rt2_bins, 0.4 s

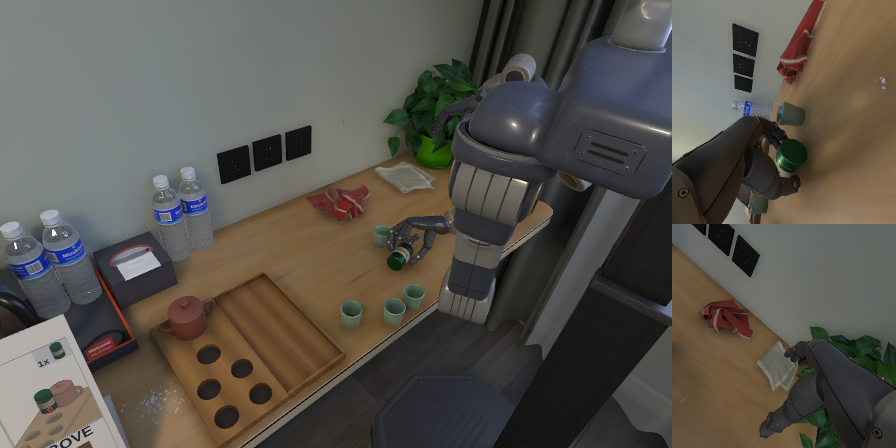R 394 -295 983, 0 0 -100, 100 0 0, 96, tips 15 -12 123, 21 106 124, 4 106 125, -13 107 122, -28 104 102. L 328 -25 777, 10 60 -79, -95 -18 -26, 47, tips 15 -15 125, 24 -77 126, 6 -77 125, -10 -40 66, -22 -39 59. Base. Camera -76 690 1472, 53 -59 -61, -72 -69 4

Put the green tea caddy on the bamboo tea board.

0 128 128 128 128 128 128 0 128 128 128 128 128 128 128 128 128 128 128 128 128 128 128 128 128 128 128 128 128 188 128 125 128 128 133 128 128 131 128 128 128 128 128 128 128 128 128 128
